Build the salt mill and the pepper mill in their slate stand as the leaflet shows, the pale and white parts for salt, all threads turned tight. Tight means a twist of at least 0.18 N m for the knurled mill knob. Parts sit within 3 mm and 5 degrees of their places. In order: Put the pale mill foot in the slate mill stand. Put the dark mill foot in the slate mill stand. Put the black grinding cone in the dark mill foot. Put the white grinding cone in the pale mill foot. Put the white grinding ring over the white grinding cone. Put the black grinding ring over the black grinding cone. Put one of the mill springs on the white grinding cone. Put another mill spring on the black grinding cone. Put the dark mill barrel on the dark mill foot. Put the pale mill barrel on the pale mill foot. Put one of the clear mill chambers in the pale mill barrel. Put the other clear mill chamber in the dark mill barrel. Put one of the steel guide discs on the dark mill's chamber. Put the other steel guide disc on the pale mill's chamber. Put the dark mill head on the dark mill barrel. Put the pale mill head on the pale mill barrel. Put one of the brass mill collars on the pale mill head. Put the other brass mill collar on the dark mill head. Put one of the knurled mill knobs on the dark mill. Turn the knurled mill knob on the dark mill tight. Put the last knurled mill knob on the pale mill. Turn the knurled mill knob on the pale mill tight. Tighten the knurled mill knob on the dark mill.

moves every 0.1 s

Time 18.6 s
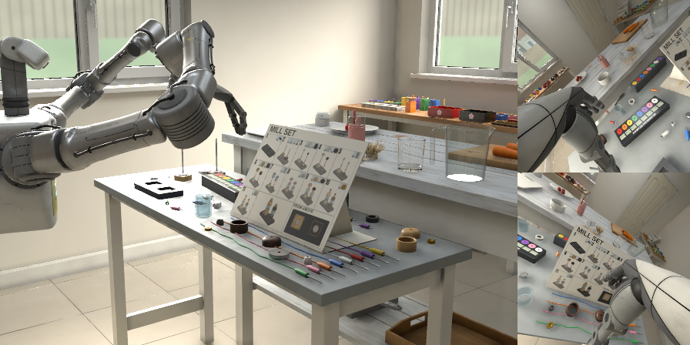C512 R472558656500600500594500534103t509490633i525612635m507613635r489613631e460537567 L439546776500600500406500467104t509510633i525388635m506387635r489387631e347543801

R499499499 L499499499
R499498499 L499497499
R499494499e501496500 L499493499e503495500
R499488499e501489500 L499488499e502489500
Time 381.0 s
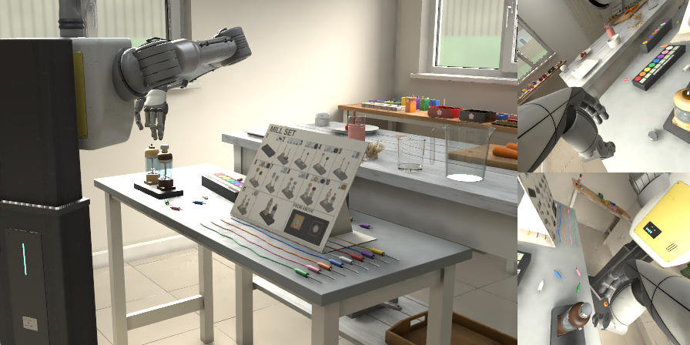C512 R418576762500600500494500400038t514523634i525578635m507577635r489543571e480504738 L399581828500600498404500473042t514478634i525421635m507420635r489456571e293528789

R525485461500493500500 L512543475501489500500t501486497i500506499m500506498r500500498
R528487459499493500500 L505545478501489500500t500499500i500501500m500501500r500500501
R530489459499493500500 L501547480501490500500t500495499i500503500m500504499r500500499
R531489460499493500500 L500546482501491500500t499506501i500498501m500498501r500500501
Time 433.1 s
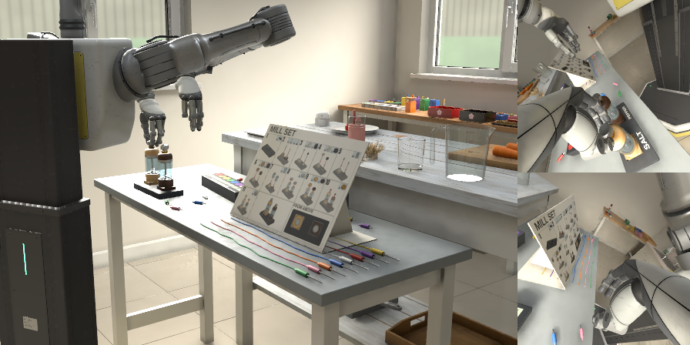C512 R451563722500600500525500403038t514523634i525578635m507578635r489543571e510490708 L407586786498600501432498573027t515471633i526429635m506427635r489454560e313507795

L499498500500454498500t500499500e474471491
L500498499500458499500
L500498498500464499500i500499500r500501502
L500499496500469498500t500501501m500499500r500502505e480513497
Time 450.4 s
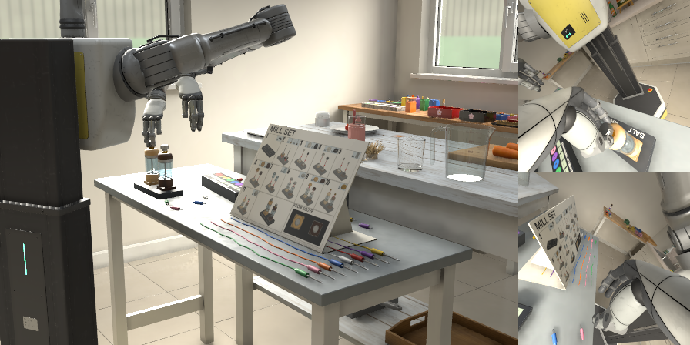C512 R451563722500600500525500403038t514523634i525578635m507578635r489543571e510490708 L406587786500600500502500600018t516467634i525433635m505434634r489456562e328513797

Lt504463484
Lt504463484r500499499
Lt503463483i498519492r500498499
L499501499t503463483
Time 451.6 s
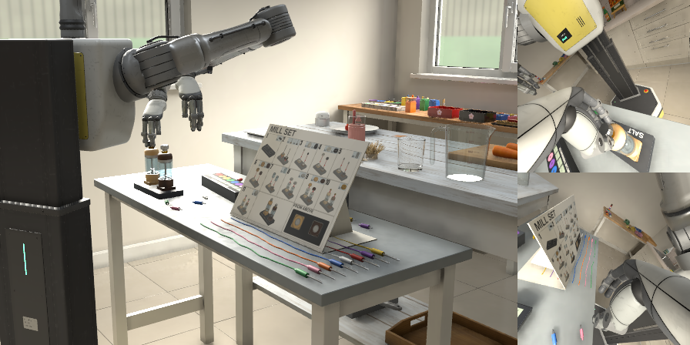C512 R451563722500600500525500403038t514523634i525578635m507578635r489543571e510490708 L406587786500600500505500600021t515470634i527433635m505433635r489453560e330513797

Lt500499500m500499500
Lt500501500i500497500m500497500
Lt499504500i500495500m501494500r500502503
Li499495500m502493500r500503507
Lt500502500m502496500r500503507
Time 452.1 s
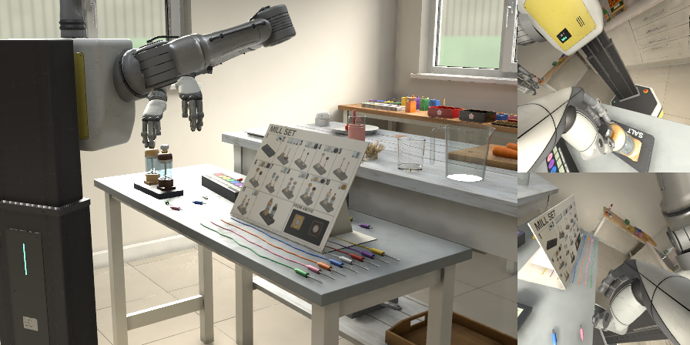C512 R451563722500600500525500403038t514523634i525578635m507578635r489543571e510490708 L406587786500600500505500600030t515473634i527428635m506427635r489455564e330513797

L499499499500496500500r500501506
L499499499500477500500t500499500r500500504
L499499499500460500500r500500503e465494498
L498496499500468499500
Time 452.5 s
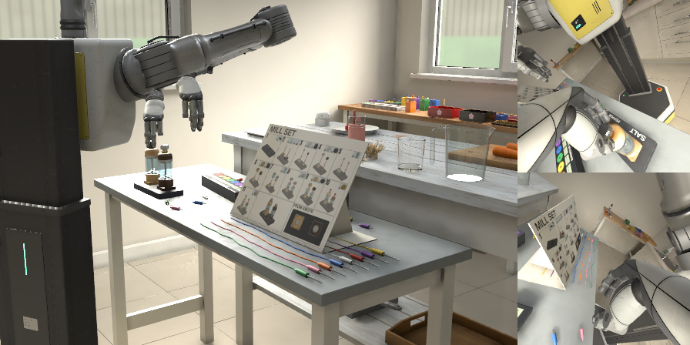C512 R451563722500600500525500403038t514523634i525578635m507578635r489543571e510490708 L406587786499600500476499597031t515473634i526426635m507425635r489456570e322511797

L499494499
hold
hold
hold
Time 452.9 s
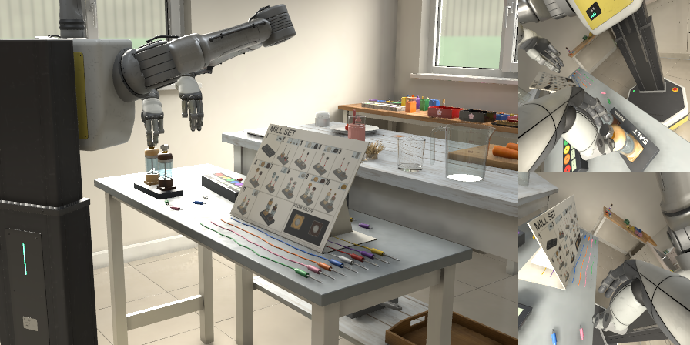C512 R451563722500600500525500403038t514523634i525578635m507578635r489543571e510490708 L406586786500600500465500594031t515473634i526426635m507425635r489456571e319510796

Lt500499500m500501500
Lt501496500i500504500m500504500
hold
L499499499t501496500i500504500m500504500
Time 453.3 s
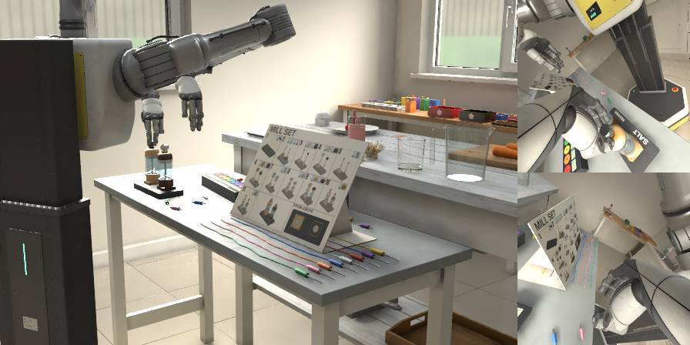C512 R451563722500600500525500403038t514523634i525578635m507578635r489543571e510490708 L406586786500600500465500594026t515471634i526429635m507428635r489456571e319510796

Lt500501500i500504500m500504500
Li500504500m500504500
Li500504500m500499500
Lt500499500i500499500m499500500
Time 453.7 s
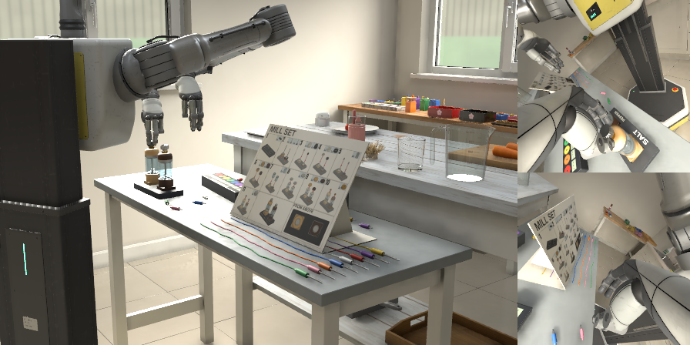C512 R451563722500600500525500403038t514523634i525578635m507578635r489543571e510490708 L406586786500600500465500594024t515472634i526433635m507430635r489456571e319510796

Lt502484496i499505498m500507497r500500499
Lt503473491i498512496m500513495r500500497
Lt502477493i498511497m500511496
L500501499t502475492i497512496m499513495r500500497
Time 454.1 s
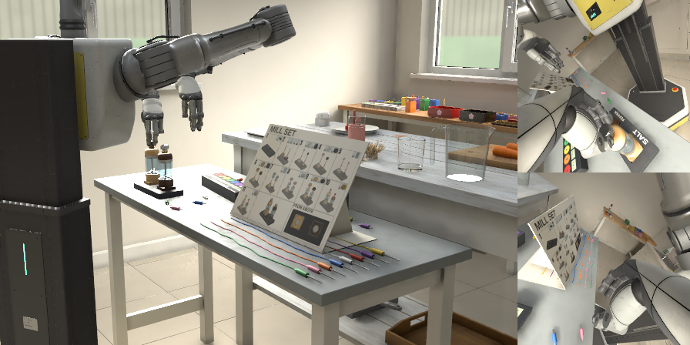C512 R451563722500600500525500403038t514523634i525578635m507578635r489543571e510490708 L406586786500600500465500594019t516468634i526434635m507431635r489456568e319510796

L500503499500501500500t502474491r500500497
L500503499500509500500t503472490i497513495m499514494r500500497
L500503499500517500500t503468487i498515494m500516493r500500497
L500503499500521500500t504465485i498517493m500517492r500499497
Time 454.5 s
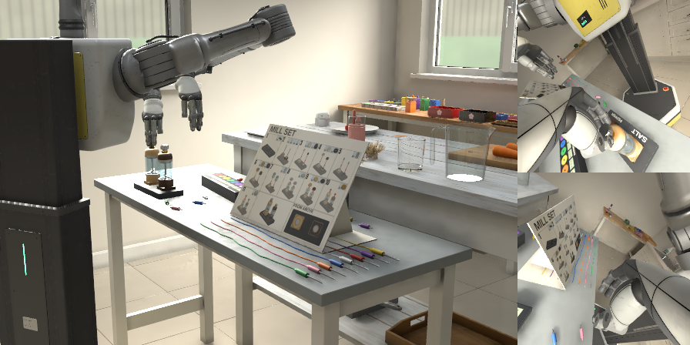C512 R451563722500600500525500403038t514523634i525578635m507578635r489543571e510490708 L406586786501600500477500597019t516468634i525434635m506432635r489456565e322512797

L500503499500521501500t503465484r500499497e523505501
L500503498500514501500t503465485m499518492
L500502498500507500500t503466485r500499498
Lt503466485
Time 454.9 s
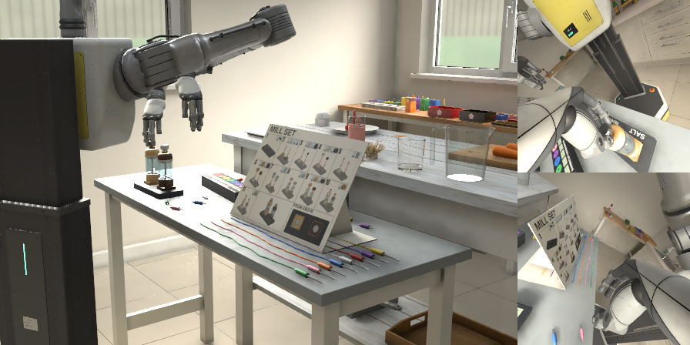C512 R451563722500600500525500403038t514523634i525578635m507578635r489543571e510490708 L406586786501600500496500600018t516467633i527435635m506432635r489455561e327512797

Lt503466485r500498499
L499502499t503466485
Lt503466485
Lt502474490i497513495m500514494
Lt500491498i499504499m500505499
Lt500501500i500499500m501500500
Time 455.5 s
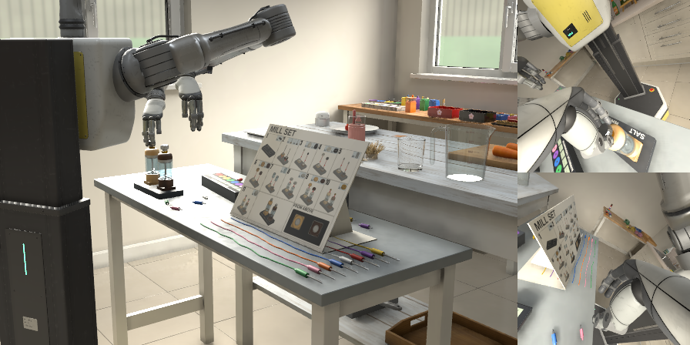C512 R451563722500600500525500403038t514523634i525578635m507578635r489543571e510490708 L406586786501600500496500600019t516468633i527434635m505432635r489453560e327512797

Lm500499500
Li500499500
Lt500499500i500499500m500499500
Lt500502500i500497500m500497500
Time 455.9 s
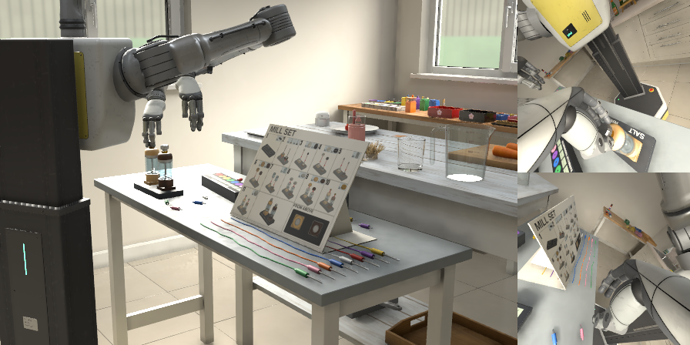C512 R451563722500600500525500403038t514523634i525578635m507578635r489543571e510490708 L406587786500600500497500600023t515470634i527432635m505430635r489453560e327513797

Lt500503500i500496500m500496500
Lt500503499i500497500
Lm500499500
L500499499500497500500t500500501i500498500m501500500r500502504
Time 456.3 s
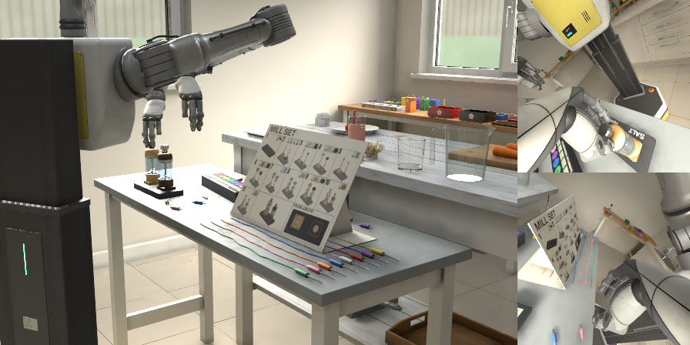C512 R451563722500600500525500403038t514523634i525578635m507578635r489543571e510490708 L406587786500600500497500600029t515473633i527429635m505426635r489453560e327513797

L499499499501483500500t500500501i499498500m501500500r500501506
L499500499501467500500r500501506e472493498
L498499499500458500500i499499500r500501506
L498498499499459500500m500499500
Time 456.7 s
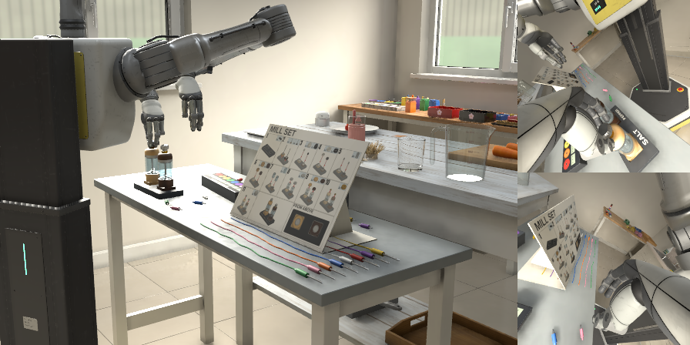C512 R451563722500600500525500403038t514523634i525578635m507578635r489543571e510490708 L406587786499600500452499588030t515473634i526427635m506426635r489455569e318510796

L499496499499474499500r500501503
L500495499500490499500r500501502
hold
hold
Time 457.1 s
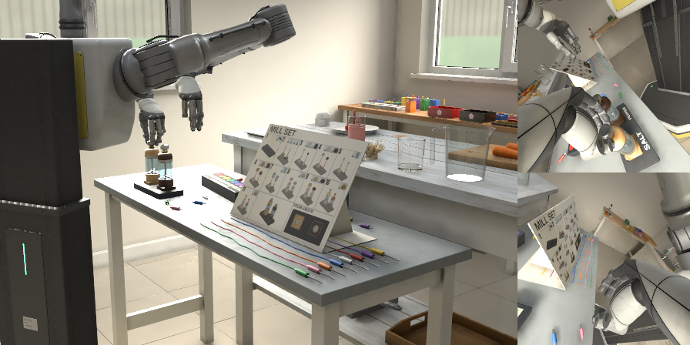C512 R451563722500600500525500403038t514523634i525578635m507578635r489543571e510490708 L406586786500600500439500579031t515473634i526426635m506426635r490457571e312508795

Lt500499500m500501500
Lt501496500i500503500m500504500
hold
Lt501497500i500503500m500504500
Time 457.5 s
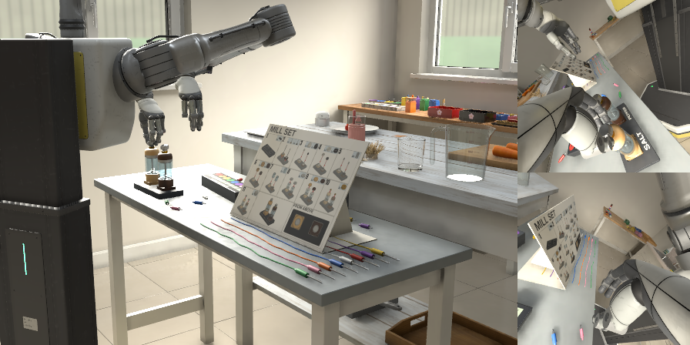C512 R451563722500600500525500403038t514523634i525578635m507578635r489543571e510490708 L406586786500600500439500579025t515470634i526429635m506429635r490457571e312508795

Lt500502500i500503500m500504500
Li500503500m500502500
Li500503500m500499500
Li500503500
Li500504500
Lt500494499i500502500m500504499
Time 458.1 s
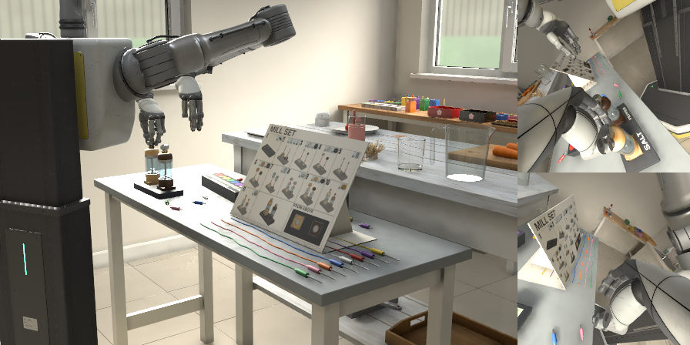C512 R451563722500600500525500403038t514523634i525578635m507578635r489543571e510490708 L406586786500600500439500579025t515472634i526434635m506429635r490457571e312508795

Lt501484496i499505498m500508497r500500497
Lt501482496i498507498m500509497
Lt501481494i498510496m500509496r500500497
L500501499t502478493i498512496m500511496r500500497
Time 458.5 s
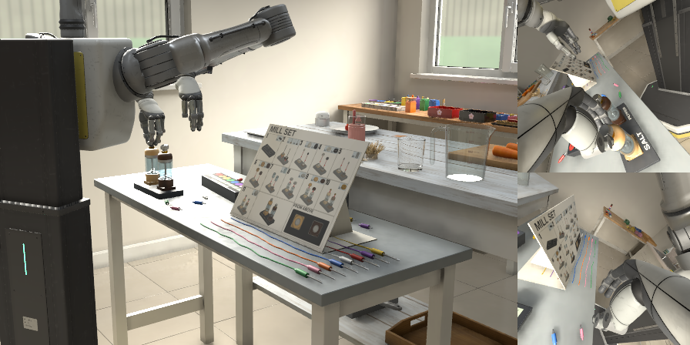C512 R451563722500600500525500403038t514523634i525578635m507578635r489543571e510490708 L406586786500600500439500579020t515469633i525434635m507431635r490457568e312508795

L500503499500502500500t502476492i498513495m499512495r500500497e506501501
L499503499500512500500t502476492r500500497
L499502499500522500500t502473490i498514495m499513494r500500497
L500502499500527500500t503470488i497515494m500515493r500499497
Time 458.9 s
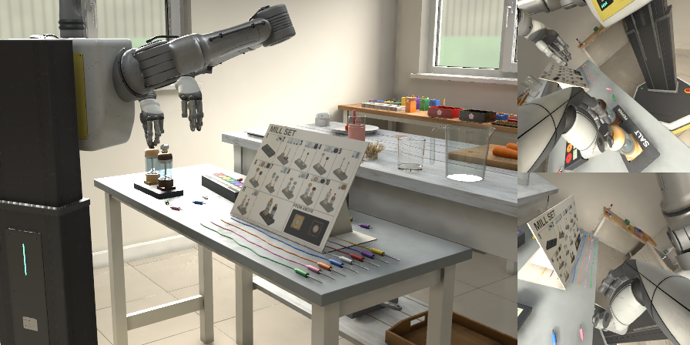C512 R451563722500600500525500403038t514523634i525578635m507578635r489543571e510490708 L406586786500600500456500590018t516467633i526434635m505432634r490456564e316509796

L500502499500526500500t503467486i497517493m500517492r500499497e525509503
L500501498500518500500t503467486
Lt502468487r500499498
L500501498500503501500t502468486
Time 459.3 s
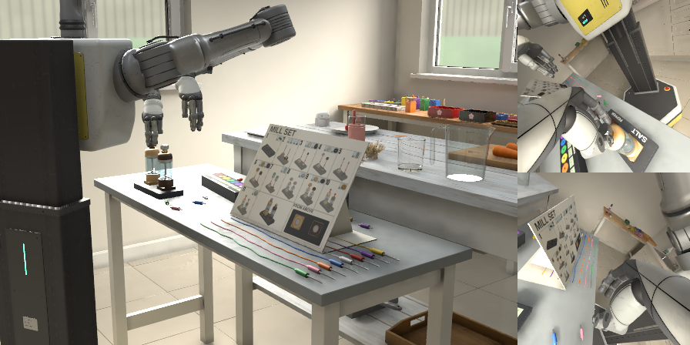C512 R451563722500600500525500403038t514523634i525578635m507578635r489543571e510490708 L406587786501600500475500597018t516467633i525434635m504433634r489455561e321511797

Lt502468486r499498499
Lt502468486
Lt502468487i497518493
Lt501476491i498514495m502513495
Lt500491498i499505499m501504499
Lt500501500i500499500m499500500
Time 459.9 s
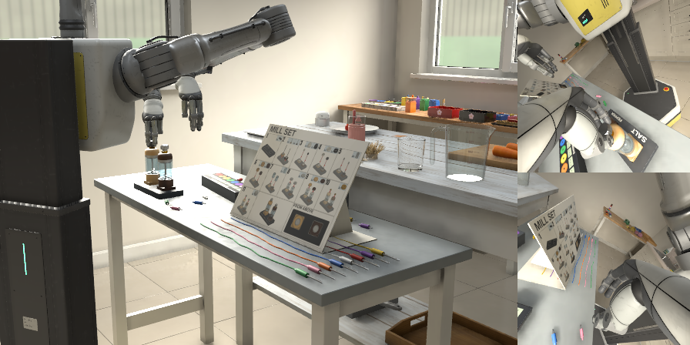C512 R451563722500600500525500403038t514523634i525578635m507578635r489543571e510490708 L406587786500600500475500597018t516467633i526434635m505432634r489453560e322511797

Lm499500500
Lm500499499
Lt500499500i500499500
Lt500501500i500497500m500497500
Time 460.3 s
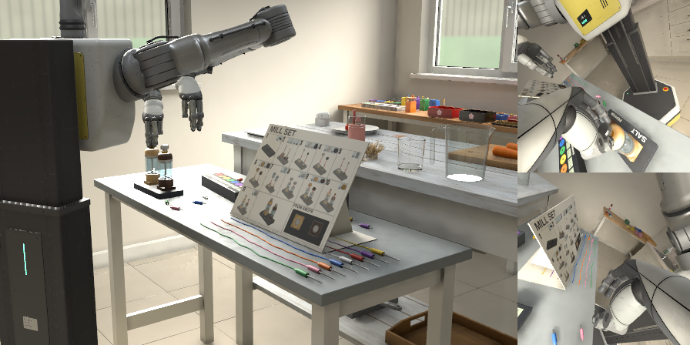C512 R451563722500600500525500403038t514523634i525578635m507578635r489543571e510490708 L406587786500600500476500597022t515470633i526432635m504431634r489453560e322511797

Lt500502499i500497500m499496500
Lm499498500
Lt500501499
L499499499500496500500m500501500
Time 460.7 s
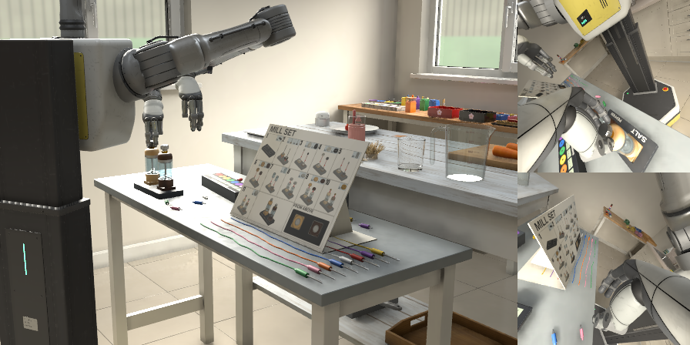C512 R451563722500600500525500403038t514523634i525578635m507578635r489543571e510490708 L406587786500600500476500597028t515472633i526429635m503428634r489453560e323512797

L499499499500477500500
L499499499500460500500e466488495
L498496499500468499500t500500501m501500500r500501501
L498494498500487499500i500499500m502499501r500502505
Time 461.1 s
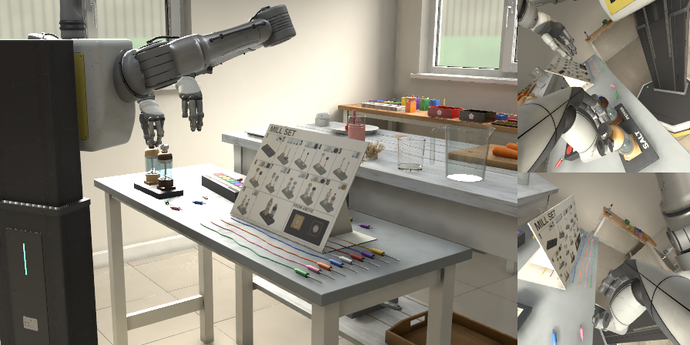C512 R451563722500600500525500403038t514523634i525578635m507578635r489543571e510490707 L406587786499600500441500581027t515472633i526429635m504428634r489454560e313508795

L500496499i500498500m502498501r501503507
Lt500500501m502498501r501502507
Lt500501501r500501506
Li500501500m501501500r500500504
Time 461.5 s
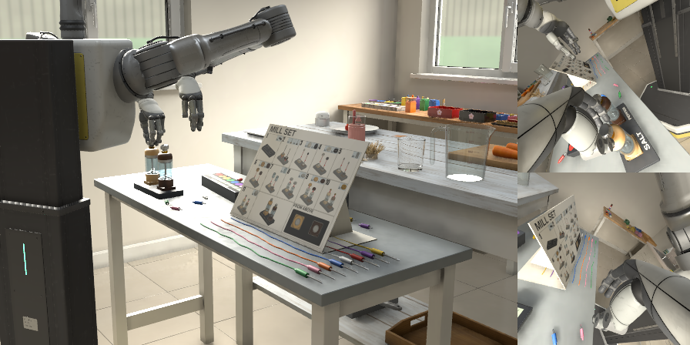C512 R451563722500600500525500403038t514523634i525578635m507578635r489543571e510490707 L406586786500600500439500579030t515472634i526427635m506427635r489457568e312507795

Lt500497500i500504500m500505500
Lt501495500m500505500
Li500504500m500505500
L500499499t500501500i500504500m500500499
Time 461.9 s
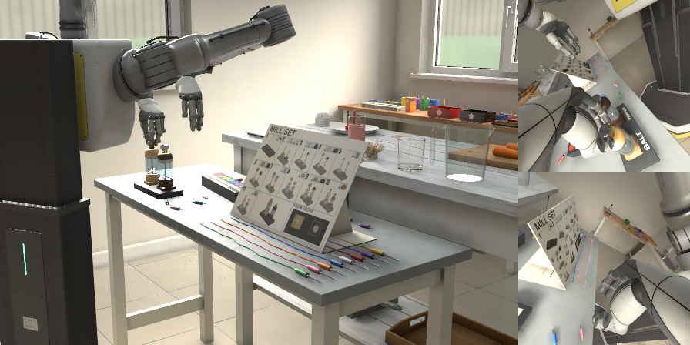C512 R451563722500600500525500403038t514523634i525578635m507578635r489543571e510490708 L406586786500600500439500579024t515470634i526431635m507430636r489457571e312507795

Li500504500m500499499
Li500504501
Lt501493498i499502499m500503499
Lt502483496i498506498m500508498r500500497
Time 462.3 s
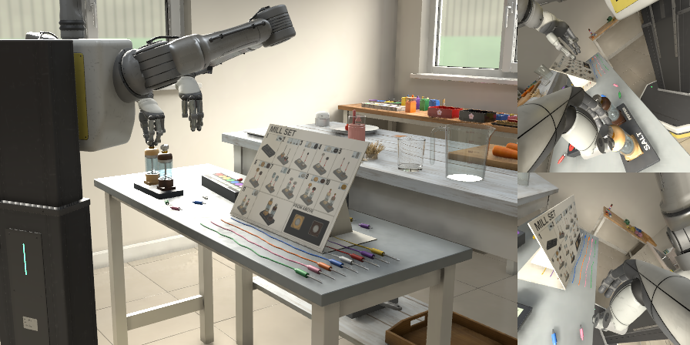C512 R451563722500600500525500403038t514523634i525578635m507578635r489543571e510490708 L406586786500600500439500579023t515471634i526434636m507430635r489457571e312507795

Lt502481495i498507497m500509497
Lt502479494i499510496m499510496r500500497
L500501499t502477492i498512495m499512495r500500497
L500503499500501500500t502475491i498512495m499513495r500500497
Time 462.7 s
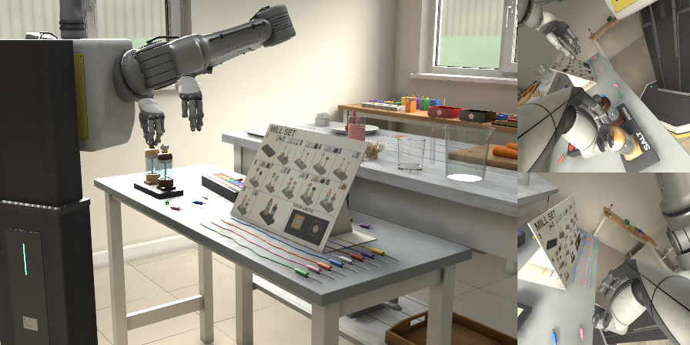C512 R451563722500600500525500403038t514523634i525578635m507578635r489543571e510490708 L406586786500600500439500579020t516468634i526434635m506431635r489457568e312507795

L500503499500509500500t502474491i498512496m500513495r500500497
L500503499500517500500t502471489i498514495m500515494r500499497
L500503499500521500500t503468487i498516494m500517493r500499497
L500503498500521500500t503465485i497517494m500518492r500499497e521506503
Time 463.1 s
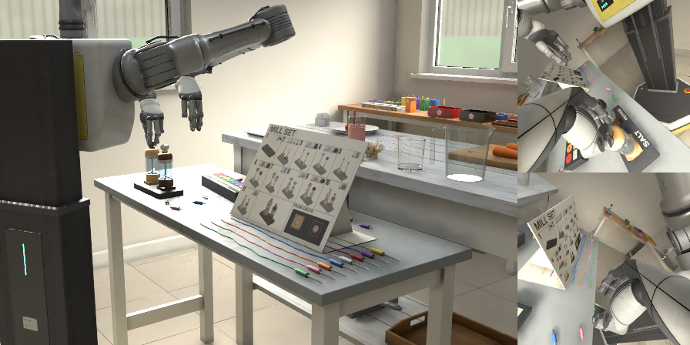C512 R451563722500600500525500403038t514523634i525578635m507578635r489543571e510490708 L406586786500600500456500590018t516467633i526435635m506432634r489456563e316510796

L500502498500514500500t503465484r500499498
L500500498500507501500t503465485
Lt503465485i497517493r500498499
Lt503465485
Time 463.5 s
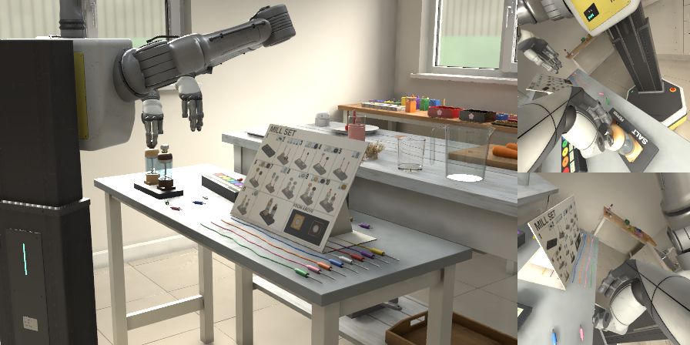C512 R451563722500600500525500403038t514523634i525578635m507578635r489543571e510490708 L406587786500600500467500595017t516467633i526435635m507432634r489454561e320510796

Lt503465484
Lt503465484
Lt502473490i498513496m499513495
Lt500491498i499504499m500505499
Lt500501500i499500500m501500500
Li500499500m501500500
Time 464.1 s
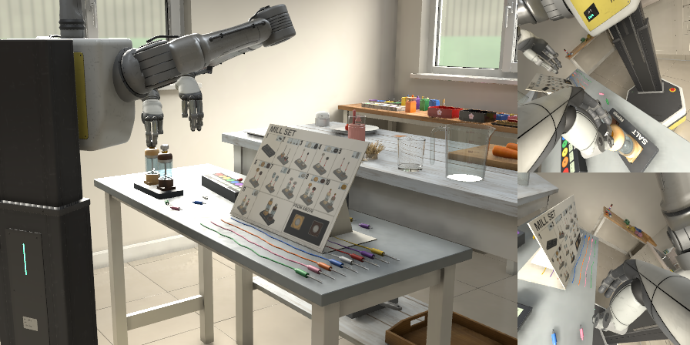C512 R451563722500600500525500403038t514523634i525578635m507578635r489543571e510490708 L406587786500600500468500595021t515469634i526434635m507431635r489453560e320510796

Lt500500499m500499499
Li500499500
Lt500502500i500497500m500497500
Lt499506500i500492500m500493500r500501503
Lt499508500i500491500m500492500r500503506
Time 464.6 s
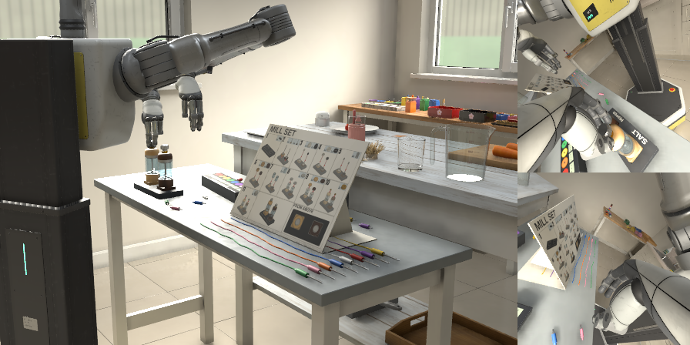C512 R451563722500600500525500403038t514523634i525578635m507578635r489543571e510490708 L406587786500600500468500595025t515471633i526431635m507428635r489453560e320510796

Lt499506500m500495500r500503507
L500498499t500502501m500499501r500502506
L499490499i500499500r500500505
L500480499r500500503
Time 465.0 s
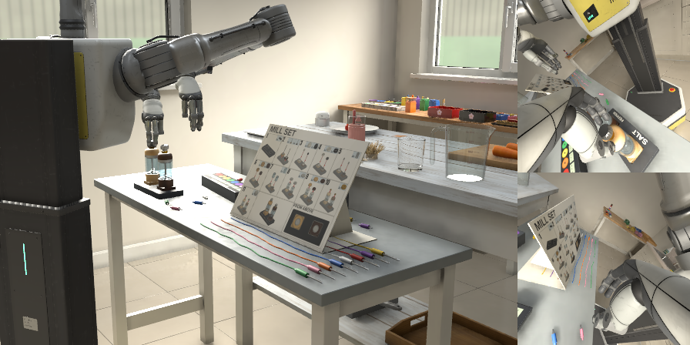C512 R451563722500600500525500403038t514523634i525578635m507578635r489543571e510490708 L406586786500600500468500595039t514477634i526423635m507422635r489457570e320510796

L503472495501498499500t500499500
L507470489500497500500
L512476481500495500500
L517484475500494500500e509487499
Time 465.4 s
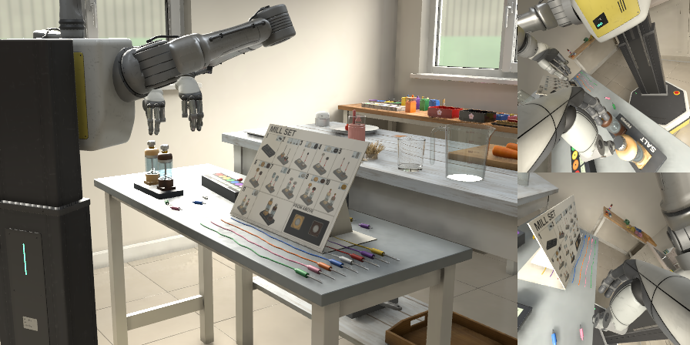C512 R451563722500600500525500403038t514523634i525578635m507578635r489543571e510490708 L409575782500600500464500593038t514477634i526423635m507422635r489457571e320504796

L518492473500493500500
L518497474500493500500
L517504475499494499500
L515509478499494499500
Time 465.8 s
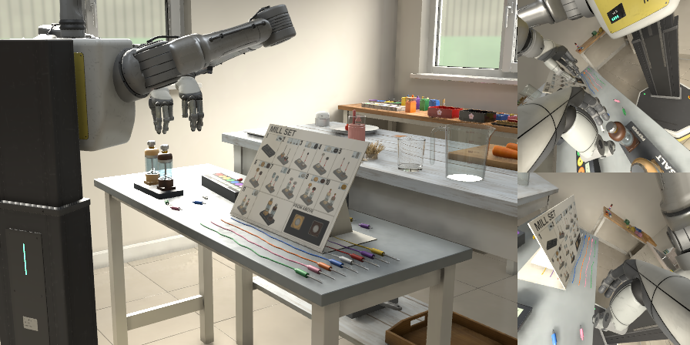C512 R451563722500600500525500403038t514523634i525578635m507578635r489543571e510490708 L416573772500600501456499590038t514477634i526423635m507422635r489457571e325501796

L511515482500495500500
L508519486500497500500e511506501
L504519492500498499500
L501515497
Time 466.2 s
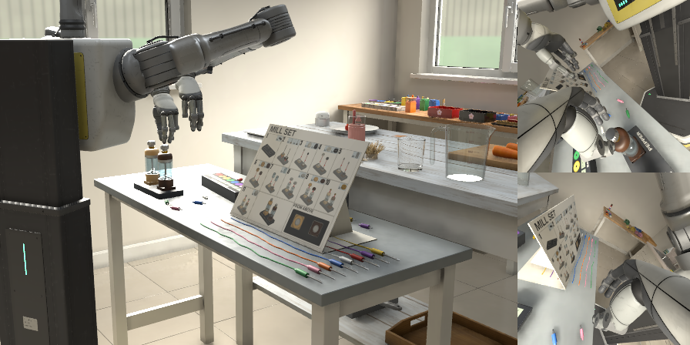C512 R451563722500600500525500403038t514523634i525578635m507578635r489543571e510490708 L421581765500600500450500587038t514477634i526423635m507422635r489457571e329503796

L499513499
L499510499
L499506499
L499503499
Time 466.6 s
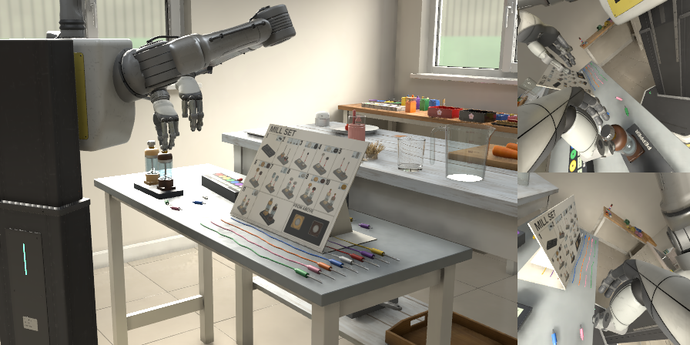C512 R451563722500600500525500403038t514523634i525578635m507578635r489543571e510490708 L421585765500600500450500587038t514477634i526423635m507422635r489457571e329506796

hold
hold
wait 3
Lt501497500i500503500m500503500
Lt500495499i499502500m500503499
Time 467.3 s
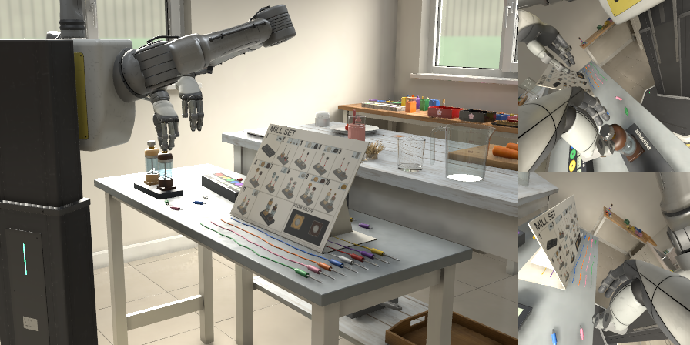C512 R451563722500600500525500403038t514523634i525578635m507578635r489543571e510490708 L421586765500600500450500587035t514475634i526425635m507424635r489457571e329506796

L498500500t501483496i499507498m499508497r500500498
Lt500499500i500501500m500502500r500500501
L499499499t499505501i500502501m500503501r500500501
Lm500497501
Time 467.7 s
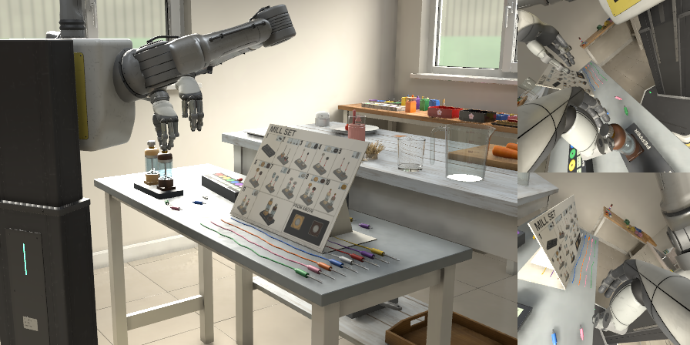C512 R451563722500600500525500403038t514523634i525578635m507578635r489543571e510490708 L421586766500600500450500587029t515473634i525427635m507428635r489457571e329506796

Li500504500
Li500505500
Li500505500
Li500505500
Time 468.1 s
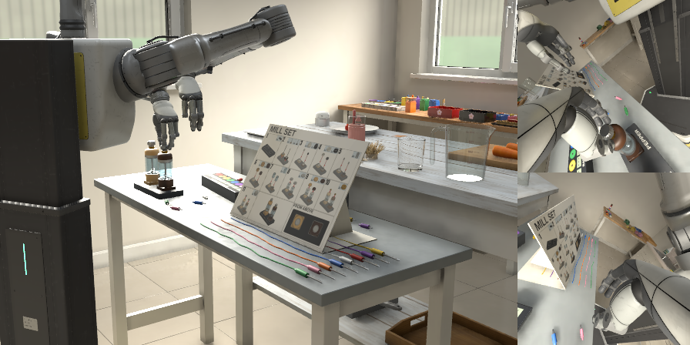C512 R451563722500600500525500403038t514523634i525578635m507578635r489543571e510490708 L421586765500600500450500587030t514475634i526432636m507425635r489457571e329506796

Lt500497500i500502500m500501500
Lt502482496i499508497m500508498r500500498
Lt503468490i498514495m500514495r500500497
L499500499t502473491r500500497
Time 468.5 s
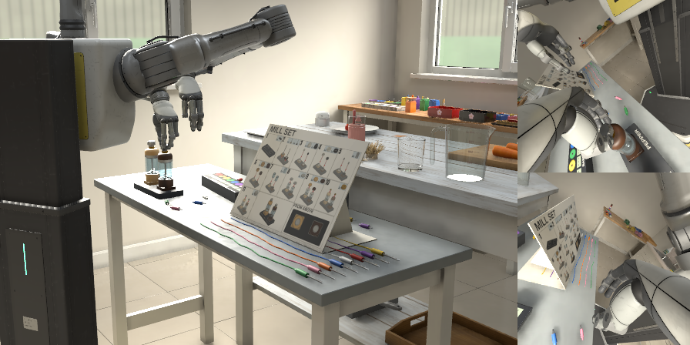C512 R451563722500600500525500403038t514523634i525578635m507578635r489543571e510490708 L421586765500600500450500587019t516468633i526434635m507431633r489456569e329506796

L499502499t502476492i497517494m500509497r500500497
L499504499500502500500t502473490i496519493m499511496r500500497
L500503499500512500500t503469488i496520492m499513495r500500497
L500503499500522500500t503465485i496521491m499513494r500500497e520511500
